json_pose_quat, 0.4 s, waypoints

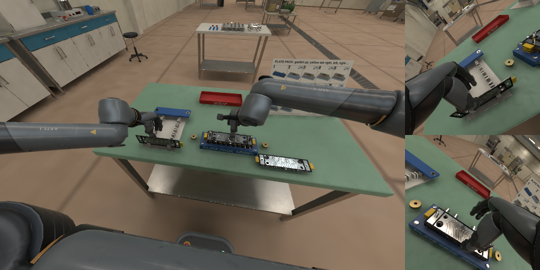R 548 -55 112, 1 7 -100, 100 1 2, 68, tips 17 4 124, 27 89 125, 6 89 125, -16 89 121. L 495 272 102, 0 -7 -100, -100 3 0, 30, tips 17 -23 124, 26 -70 125, 6 -70 125, -15 -71 121. Base. Camera 129 13 542, 65 9 -75, 14 -99 0
{"right": {"position": [0.548, -0.055, 0.112], "rotation": [0.019, -0.702, -0.711, -0.030], "gripper": 0.068, "thumb": [0.017, 0.004, 0.124], "index": [0.027, 0.089, 0.125], "middle": [0.006, 0.089, 0.125], "ring": [-0.016, 0.089, 0.121]}, "left": {"position": [0.495, 0.272, 0.102], "rotation": [0.024, 0.696, -0.717, 0.026], "gripper": 0.030, "thumb": [0.017, -0.023, 0.124], "index": [0.026, -0.070, 0.125], "middle": [0.006, -0.070, 0.125], "ring": [-0.015, -0.071, 0.121]}, "base": [0.000, 0.000, 0.000]}

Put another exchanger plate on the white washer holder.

{"right": {"position": [0.547, -0.056, 0.081], "rotation": [0.020, -0.702, -0.712, -0.033], "index": [0.028, 0.090, 0.125], "ring": [-0.017, 0.089, 0.121]}, "left": {"position": [0.494, 0.270, 0.103], "rotation": [0.023, 0.696, -0.717, 0.026], "index": [0.025, -0.070, 0.124]}}
